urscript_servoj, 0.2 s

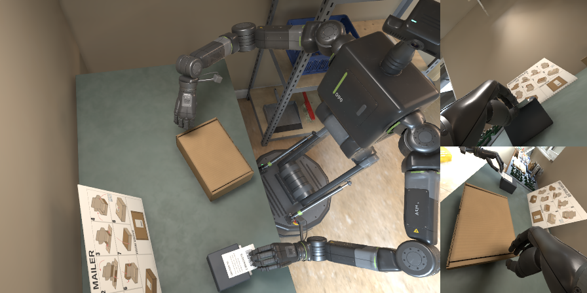R joints 54 47 -44 82 84 -74 -37, 533 -264 940, -2 -3 -100, 51 86 -4, 14, tips 15 32 124, 21 61 125, 4 62 125, -13 62 122, -28 64 109. L joints 65 56 -117 92 -75 -61 155, 541 268 881, 83 -25 -50, -48 15 -86, 0, tips 15 -45 123, 21 -56 125, 4 -56 124, -13 -54 122, -28 -55 109. Torso joints 332. Base. Camera 801 310 1960, -28 -37 -88, -89 45 9
servoj([0.9504, 0.8204, -0.7760, 1.4377, 1.4710, -1.2921, -0.6509]) # right
rq_move(217) # right
set_thumb([0.015, 0.032, 0.124]) # right
set_index([0.021, 0.061, 0.125]) # right
set_middle([0.004, 0.062, 0.125]) # right
set_ring([-0.013, 0.062, 0.122]) # right
set_little([-0.028, 0.064, 0.109]) # right
servoj([1.1266, 0.9843, -2.0473, 1.6031, -1.3168, -1.0724, 2.7024]) # left
rq_move(255) # left
set_thumb([0.015, -0.045, 0.123]) # left
set_index([0.021, -0.056, 0.125]) # left
set_middle([0.004, -0.056, 0.124]) # left
set_ring([-0.013, -0.054, 0.122]) # left
set_little([-0.028, -0.055, 0.109]) # left
set_torso([0.332])
set_base([0.000, 0.000, 0.0000])

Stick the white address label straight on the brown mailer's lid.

servoj([0.9525, 0.8180, -0.7764, 1.4322, 1.4714, -1.2937, -0.6531]) # right
rq_move(216) # right
set_middle([0.004, 0.061, 0.125]) # right
servoj([1.1464, 1.0497, -2.0798, 1.7063, -1.3192, -1.0930, 2.6643]) # left
set_thumb([0.017, -0.060, 0.116]) # left
set_index([0.020, -0.046, 0.120]) # left
set_middle([0.004, -0.052, 0.122]) # left
set_ring([-0.012, -0.050, 0.120]) # left
set_base([0.000, 0.000, 0.0007])
